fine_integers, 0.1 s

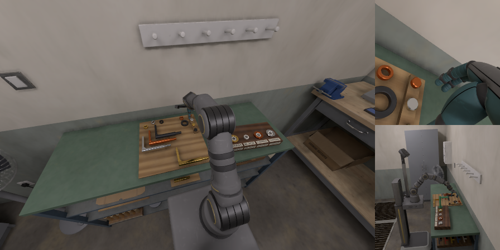R 619 -47 121, -1 0 -100, 90 -43 -1, 74, tips 13 -4 105, 18 82 106, 3 83 106. Base. Camera 17 138 688, 65 -18 -73, -26 -97 0
61883,-4667,12067,-26510,-16795,103,7380,1274,-403,10472,1822,8219,10559,304,8254,10558,0,0,0

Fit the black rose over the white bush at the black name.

63862,-1205,7724,-26714,-16599,17,7444,1280,-404,10471,1818,8237,10555,308,8272,10558,4,-5,1
